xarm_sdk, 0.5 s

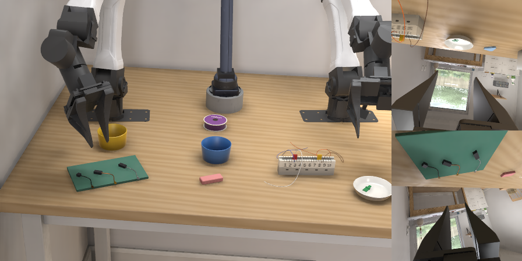R 373 -303 101, 63 42 -65, -50 86 7, 34. L 356 299 108, 86 -14 -48, 19 98 5, 75. Camera 1589 -167 775, -88 5 -47, 4 100 3
right.set_servo_cartesian([373.2, -303.0, 101.4, 173.6, 48.9, -154.8])
right.set_gripper_position(381)
left.set_servo_cartesian([355.6, 299.4, 107.7, 173.9, 61.0, 163.8])
left.set_gripper_position(850)

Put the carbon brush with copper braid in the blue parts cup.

right.set_servo_cartesian([390.6, -275.2, 59.1, 178.3, 32.8, -158.8])
right.set_gripper_position(222)
